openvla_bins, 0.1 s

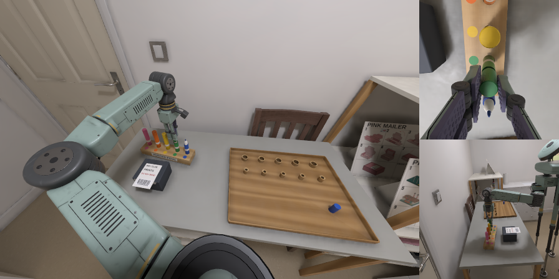R -169 -23 667, 0 74 67, 28 -64 71, 20. Base. Camera 582, 0 -74 -67

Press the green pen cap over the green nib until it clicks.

128 131 131 128 128 128 22 128 128 128
